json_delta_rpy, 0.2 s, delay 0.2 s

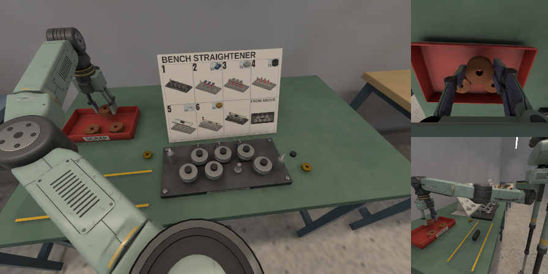R 809 323 67, 0 0 -100, -1 -100 0, 53. Base. Head -7 49. Camera 234 -9 498, 66 -8 -75, -12 -99 0

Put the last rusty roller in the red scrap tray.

{"arm": {"position": {"x": 0.4, "y": 0.1, "z": -16.3}, "grip": 0.35}}
